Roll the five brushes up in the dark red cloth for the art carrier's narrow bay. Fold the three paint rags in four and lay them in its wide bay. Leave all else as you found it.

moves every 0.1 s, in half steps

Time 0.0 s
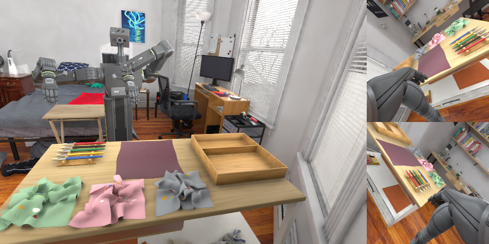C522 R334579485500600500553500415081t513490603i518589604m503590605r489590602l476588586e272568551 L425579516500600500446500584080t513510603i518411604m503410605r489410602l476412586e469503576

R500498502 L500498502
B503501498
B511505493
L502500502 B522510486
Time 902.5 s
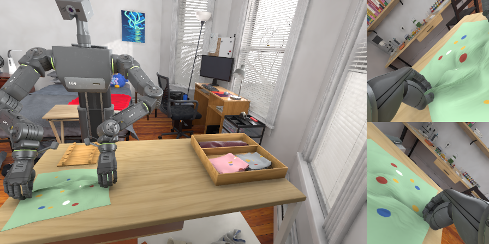C522 R383622365500600499526499403000t513540600i517547604m503547603r489546603l477548592e316571432 L437622383500600499475501597001t514465602i518453604m504451603r489452602l477450592e467559471

Rt500493503i500500501l500498500 Lt500500501i500502500r500503500l500503500
R498506502m500501501r500499500 Lt500501501
Rt499493503 L500506502t500502501i500501500m500500501r500502500l500502500
R498506502r500499500 Lt500502501
Ri500502501 Lt499503501i500500501
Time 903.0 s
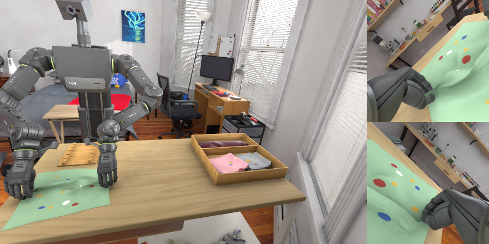C522 R383622365500600499526499403000t514536602i517546604m503547604r489544603l477546592e316571432 L437622383500600499475501597002t513468603i518454604m504451604r489456602l477454592e467559471

Rm500501501 Lr500501500l500501500
Rr500499500l499499500
L500506502r500501500l500501500
R498506502l500499500
hold
Lt500502501
R498504502t499495502 L498504502
hold
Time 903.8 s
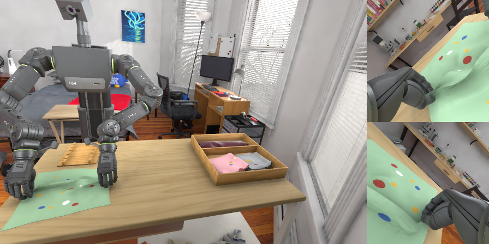C522 R383622365500600499526499403000t514534603i517546605m503547604r489543603l477544592e316571432 L437622383500600499475501597003t513469604i518454605m504451605r489457602l477455592e467559471

R498506502m500500501 L498506502r500501500l500501500
Rt499497501i501502501r500499500l500499500
hold
Ri500501501 L500504502
hold
Rr500499500
R498506502t499498500m500499500l500499500
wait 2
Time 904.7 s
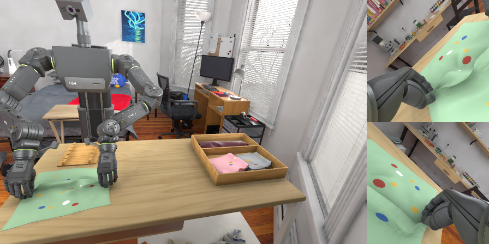C522 R383622365500600499526499403001t513532604i517545605m503546605r489541603l477543592e316571432 L437622383500600499475501597003t513469604i518454605m504451605r489458602l477456592e467559471

R498504502
R498500502t500496501i501505501m500504501r500504501l498504501 Lt500493498i500504499m500503500
R498492502498500500500t499485502i501516502m500515502r499514502l497514503 L498502502502498498500t502480491i499511495m500506498
R498484502t500475501i500527501m500523501r499529501l498526501 Lt505467481i499518491m500510496
R498478502t500475500m500524500r500529499l502525499 Lt505465478i499521489m500510495r500501500l500501500
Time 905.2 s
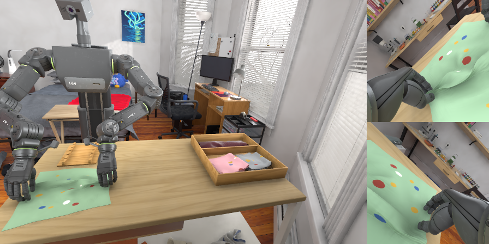C522 R383621365500600499526499403036t513515605i518564607m503564606r488562605l474562594e315571432 L437622383500600499474501597000t513466603i517454605m503455604r489458602l477456592e466559471

R499476504498500500500t500483499i500517498m500516499r501519498l502519497 Li499521489
R501480506i500508499r501509498l501511497 Lt506466478i499522489m501509496r500502500
R501484508l501506498 Ll500502500
R504488509i500501500m500501500 Lt505466477i498523488m501510495r500502500
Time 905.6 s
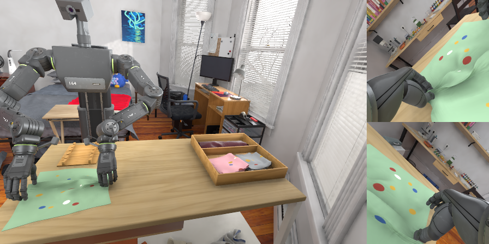C522 R383618365500600498526498403060t512503604i518576605m503575605r489575602l477576591e314571432 L437622383501600499474501597000t514465603i518454605m504456604r489460603l476458592e466559471

R504490509 Lt505465477i498524488
R502494510
R501496508 Ll501501500
Lr500501500
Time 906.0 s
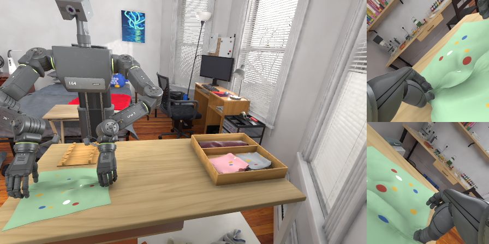C522 R384617367500600498526498403060t512503604i518576605m503575606r489576602l477578591e314571432 L437622383501600499474501597000t513466603i517455606m502457604r489461603l477459592e466559471

R501500504
R501500504 Li498524487
Lm502509495
R499500504
R499502504 Lm501510495
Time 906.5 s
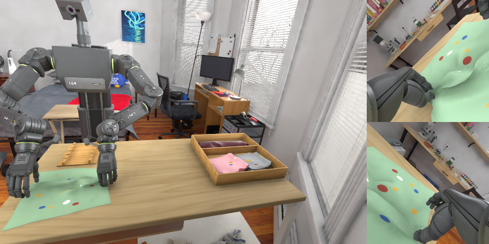C522 R384617367500600498526498403060t512503604i518576605m503575606r489576602l477578591e314571432 L437622383501600499474501597000t514466603i518455606m505457604r489461603l477460592e466558471

hold
Li497524488
hold
Lt505464476
Lt505463476i497524487
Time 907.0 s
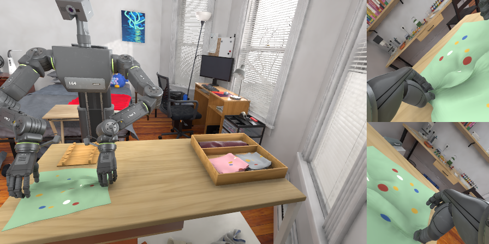C522 R384617367500600498526498403060t512503604i518576605m503575606r489576602l477578591e314571432 L437622383501600499474501597000t514466604i518455606m505457604r489461603l477460592e466558471

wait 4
R500500500
hold
hold
hold
Rt500498500i500502500m500503500r500503500l499502499
R498500500t500492500i500508500m500509500r500508500l499506497
R498502500t500488499i500509500m500513500r500511500l500507497
R498502498
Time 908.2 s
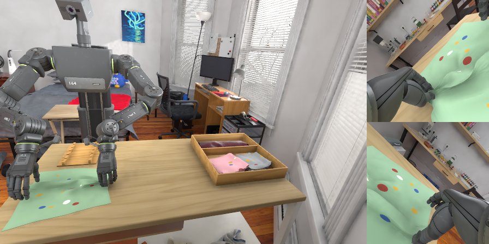C522 R384617367500600498526498403075t512495604i518583606m503584606r489583602l477581590e314571432 L437622383501600499474501597000t514466604i518455606m505457604r489461603l477460592e466558471

R498504500502500500500i500505499r500506500l499506497
R498504500l499504498
R498506500
R496508501
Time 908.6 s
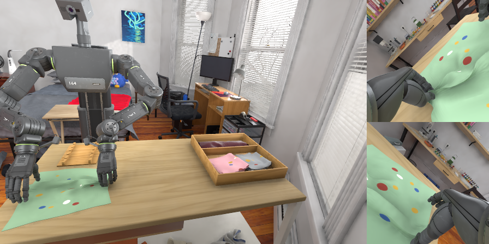C522 R384618367500600499526499403081t512490603i518588605m503589606r489589602l476587587e314571432 L437622383501600499474501597000t514466604i518455606m505457604r489461603l477460592e466558471

R496510501
R498512500
R498512500
R500512502
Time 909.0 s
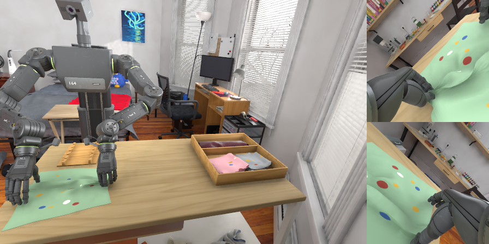C522 R383620367500600499526499403081t512491603i518588605m503589606r489589602l476587586e314572432 L437622383501600499474501597000t514466604i518455606m505457604r489461603l477460592e466558471

R498508502
hold
hold
hold
hold
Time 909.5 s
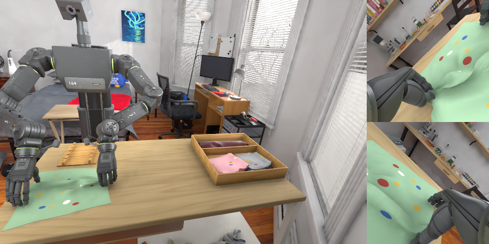C522 R383622367500600499526499403081t512491603i518588605m503589606r489589602l476587586e314572433 L437622383501600499474501597000t514466604i518455606m505457604r489461603l477460592e466558471

R500502500
R500506500
R500510502
R498512502
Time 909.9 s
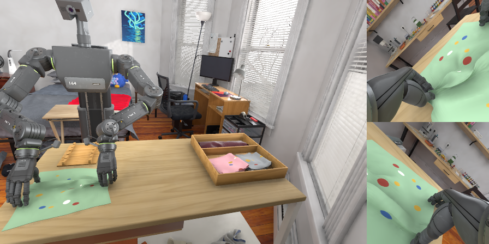C522 R384622367500600499526499403081t512490603i518588605m503589605r489589602l476587586e315572433 L437622383501600499474501597000t514466604i518455606m505457605r489461603l477460592e466558471

R498512502
hold
R498508500t501500500
hold
R498506502m501500500
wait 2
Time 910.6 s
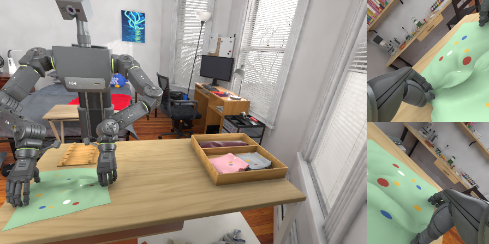C522 R384622367500600498526498403081t512490603i518588605m503589605r489589602l476587586e315573433 L437622383501600499474501597000t514466604i518455606m505457605r489461603l477460592e466559471

Lm500510494
Rm501499501
Rt502500500 Li497525487
Lm502510495
Rt502501500 Lt505463475
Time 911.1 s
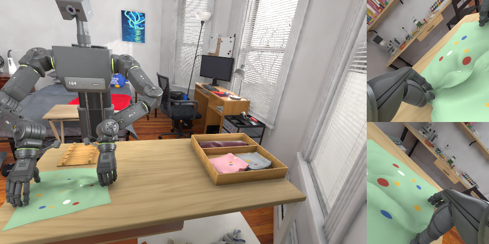C522 R383622367500600498526498403081t513490603i518588605m503589605r489589602l476587586e315573433 L437622383501600499474501597000t514466604i518455606m502458604r489461603l477460592e466559471

hold
Rt501502500m501499501 Lt505462475
Rt501503500
Rt500504500 Li497526486
hold
Rm501498501 L502504502500500500500
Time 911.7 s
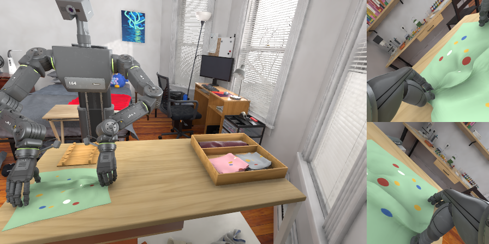C522 R384622367500600498526498403081t514494603i518588605m503589605r489589602l476587586e315573433 L437622383500600499474501597000t514466604i518455606m502458604r489461603l477460592e466559471

Lm503510495
hold
hold
Rm502498501
hold
Rt499501501
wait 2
Rm501498500
hold
Rm500497500
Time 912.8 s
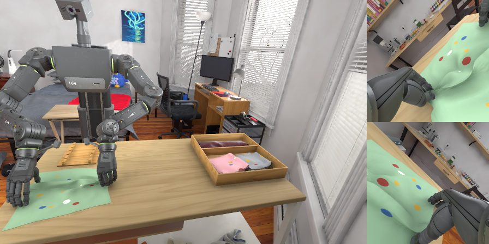C522 R384622367500600498526498403081t513494604i518588605m504589605r489589602l476587586e315573433 L437622383500600499474501597000t514466604i518455606m502459605r489461603l477460592e466559471

hold
hold
hold
hold
Rm500497501
hold
hold
hold
Rm500497501
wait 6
Rm499496501
Rt499510502i500493501m500494501r500496500l500496502
Rt499514501i500487501m500489500r500490500l500492504
R496508501500500500500t500515501i500487500m500488500r500489500l500492504
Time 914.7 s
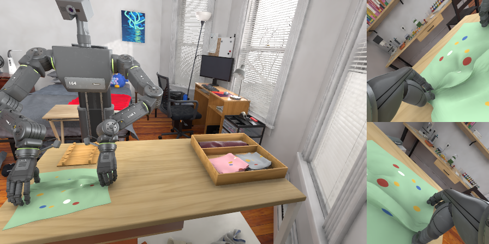C522 R384622367500600499526499403069t512499604i518578606m503583605r489582603l476582589e315573433 L437622383500600499474501597000t514466604i518455606m502459605r489461603l477460592e466559471

R496508501i500489500m500488500r500489500l501493503
Rt501506500i500496500m500488500r500489500l501490502 Lt505461475
R498508500i500495500m500495500r500496500l500496501
R498506500t500505500m500495500r500496500l500496500
Rt500506500m500496500r500497500 Lt505461474
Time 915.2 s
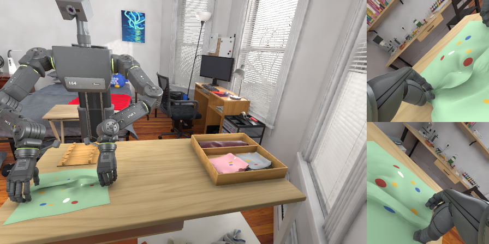C522 R384622367500600499526499403056t512502604i518570605m503573605r489572603l477573592e315572433 L437621383500600499474501597000t514465604i518455606m501458605r489461603l477460592e466559471

R498508500l500498500
Rt500506500
Rt501515500i500493500m500497500r500495500l500495500
Rt502529496i500485498m500493499r500495500l500494500
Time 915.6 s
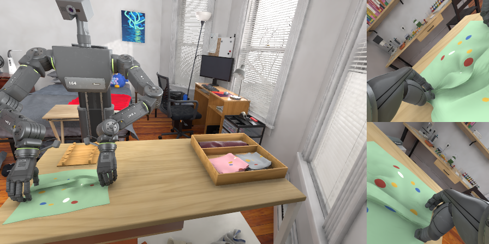C522 R384622367501600499526499403046t512508604i518565605m503569605r489567603l477568592e315573433 L437621383500600499474501597000t514465604i518455606m501458605r489461603l477460592e466559471

Rt503535493i500482497m500490499r500495500l500494500
R498506500t502525494m500491499r500493500l500493500
Rt500506499i500494499m500492500r500490500l500491500
Rt499496502i500496500r500490500l500491500
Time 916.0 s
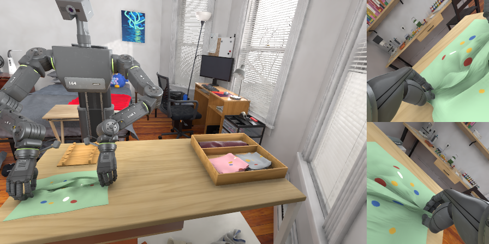C522 R384622366501600498526498403008t514534600i518552603m504558604r489557603l477559592e315573433 L437621383500600499474501597000t514465604i518455606m501458605r489461603l477460592e466558471

Rt499493503i500498501r500492499l500493500
R498504502t499493503m500498501l500495500
Rt500493502r500496500l500496500
Rt500494502m500498501l500497500
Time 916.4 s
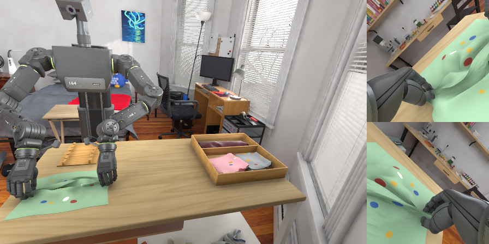C522 R384622366501600498526498403011t513530602i518550604m504556605r489550602l477552592e315573433 L437621383500600499474501597000t514465604i518455606m501458605r489461603l477460592e466558471

R500500500500500500500t500497501i500499500m500498500r500497500l500497500
R498502502t501510497i499493498m500495499
Rt503523490i499485495m500491497
Rt504531483i499482492m500489496r500499500
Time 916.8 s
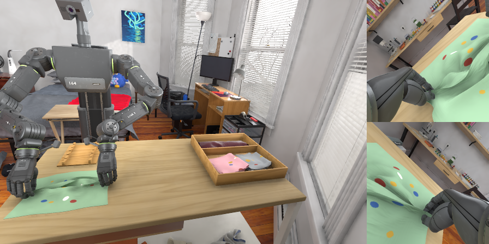C522 R384622367501600498526498403001t514535601i517547604m503550604r489548602l477550592e315573433 L437621383500600499474501597000t514465604i518455606m501458605r489461603l477460592e466558471

R498502502i499482491m500490496r500498500l500498500
Rt504527483i499480491m501491497r500497500l499497500
Rt504527483m501491497r500496500l500496500
Rt504528482i498478490m501490496
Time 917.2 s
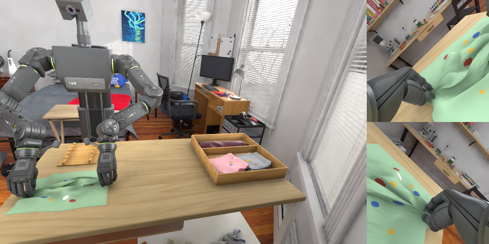C522 R384622367501600498526498403000t514536601i517548605m504547604r489545602l477546592e314573433 L437621383500600499474501597000t514465604i518455606m501458605r489461603l477460592e466558471

Rt504529482r500497500l500497500
Ri499477489m500490496
Rt504530481r500498500l500498500
Ri498476488m500489495r500498500l500498500
Rt505531480
hold
Ri498476488m501489495r500499500l500499500
R498502502 L500504502
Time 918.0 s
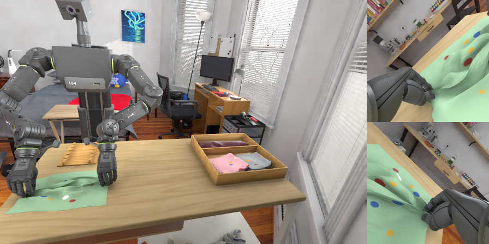C522 R383622367501600498526498403000t514536602i518547605m503546605r489541602l477542592e314573433 L437621383500600499474501597000t514465604i518455606m501458605r489461603l477460592e466558471

R498498502 L500500502
R498492502502500502500t504532479r500499500l500499500 L500492502
R498484502i498475487 L500482502
R499474504502500502500 L500472502
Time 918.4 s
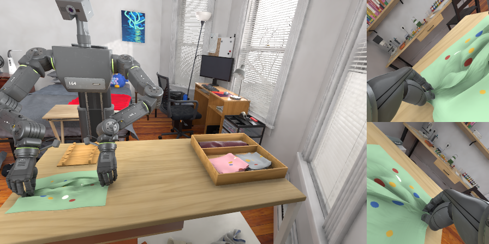C522 R383621367500600499526499403000t514535602i518547606m504546605r489540602l477541592e314572433 L437621383500600500474501597000t514465604i518455606m501458605r489461603l477460592e467558471

R499466506502500502500m500489495 L498466502m503511494
R499462506t505533479 L498462502502500500500
R499460506 L499460504
R497456507i498474487r500499500l500499500 L499454504
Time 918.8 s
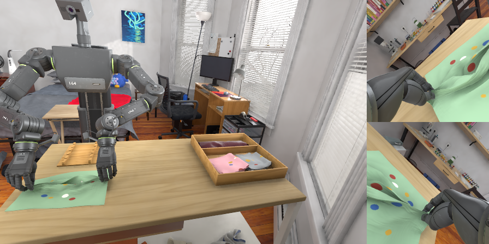C522 R383616367500600500526500403000t514536602i518547606m501544605r489540602l477541592e313571432 L437615383501600500474500597000t514465604i518455606m503458605r489461603l477460592e468556471

R496450511t505534478m503490495 L499448506500500500500
R496444513 L497440507
R495438515i497473486m502489494l500499500 L498438511
R495436515e489474486 L496436511e514468499
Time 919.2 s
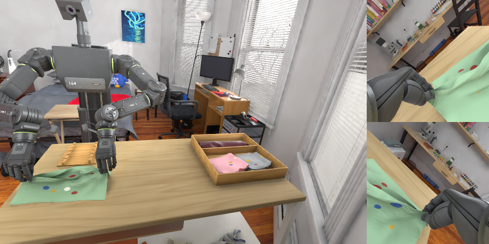C522 R383607369500600500526500403000t515536603i518547607m505544605r489539602l477540592e311569431 L437606384501600500474500597000t514465604i518455606m503458605r489461603l477460592e470552472

R495438515e486464480 L496436511
R494442513e483454477 L496440511
R496448513t503535477e483452477 L498446511
R496456511e486454480 L498454509
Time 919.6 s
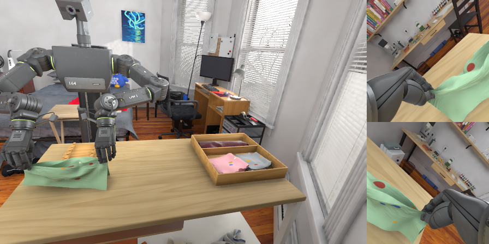C522 R382598371499600500526500403000t516535603i519546607m507544605r489539602l477540592e308562427 L437596386501600500474500597000t514465604i518455606m503458605r489461603l477460592e473547472

R498466509e493462483 L497466507
R497476507e494474489 L499478504
hold
L498494502
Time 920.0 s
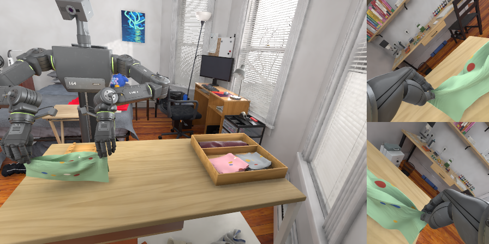C522 R382593372500600500526500403000t516535603i519547607m507544605r489539602l477540592e306557425 L437592386501600500474500597000t514465604i518455606m503458605r489461603l477460592e474545472

hold
L498498502
hold
hold
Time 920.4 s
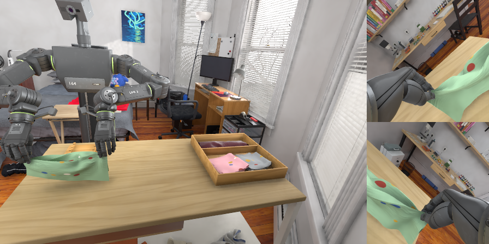C522 R382593372500600500526500403000t516535603i519547607m507544605r489539602l477540592e306557425 L436592386501600500474500597000t514465604i518455606m503458605r489461603l477460592e474545472

hold
hold
hold
hold
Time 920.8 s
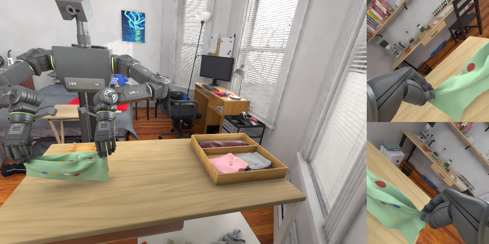C522 R382593372500600500526500403000t516535603i519547607m507544605r489539602l477540592e306557425 L436592386501600500474500597000t514465604i518455606m503458605r489461603l477460592e474545472

hold
hold
hold
hold
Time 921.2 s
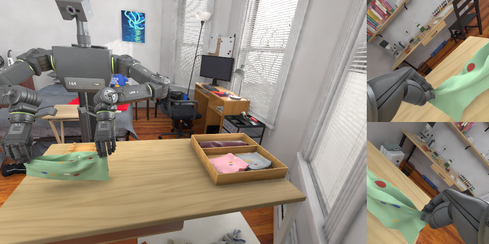C522 R382593372500600500526500403000t516535603i519547607m507544605r489539602l477540592e306557425 L436592386501600500474500597000t514465604i518455606m503458605r489461603l477460592e474545472

hold
hold
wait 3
B500502500
B500509500
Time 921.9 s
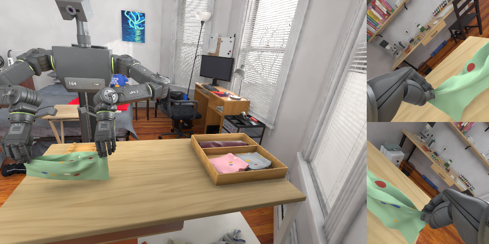C522 R382593372500600500526500403000t516535603i519547607m507544605r489539602l477540592e306557425 L437592386501600500474500597000t514465604i518455606m503458605r489461603l477460592e474545472

B500520500
B500532500
B500542500
B500550500
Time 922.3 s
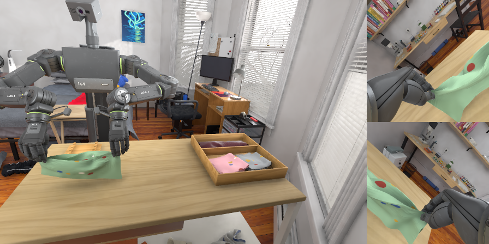C522 R395593376500600500526500403000t516535603i519547607m507544605r489539602l477540592e318557428 L450592390501600500474500597000t514465604i518455606m503458605r489461603l477460592e485545475

B500557500
B500563499
B500567499
B500569500
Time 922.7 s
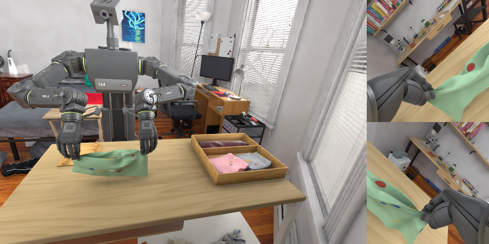C522 R420593382500600500526500403000t516535603i519547607m507544605r489539602l477540592e341557435 L475592397501600500474500597000t514465604i518455606m503458605r489461603l477460592e509545481

B500569500
B500567500
B500563500
B500558500
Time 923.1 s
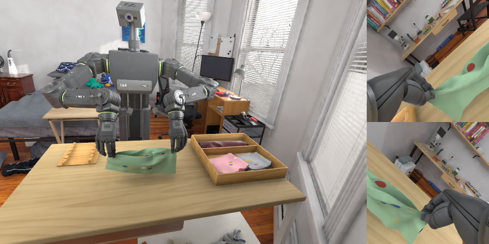C522 R447593389499600500526500403000t516535603i519547607m507544605r489539602l477540592e368557442 L502592404500600500474500597000t514465604i518455606m503458605r489461603l477460592e535545489

B500552499
B500544499
B500534500
B500523500
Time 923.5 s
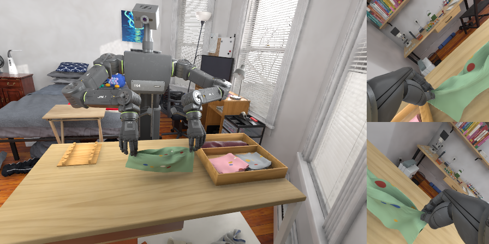C522 R463593394499600500526500403000t516535603i519547607m507544605r489539602l477540592e386557447 L518592408500600500474500597000t514465604i518455606m503458605r489461603l477460592e553545493

B500512500
hold
hold
hold
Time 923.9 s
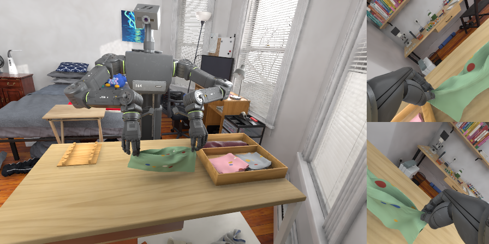C522 R464593394500600500526500403000t516535603i519547607m507544605r489539602l477540592e389557448 L518592408501600500474500597000t514465604i518455606m503458605r489461603l477460592e556545494

hold
hold
hold
hold
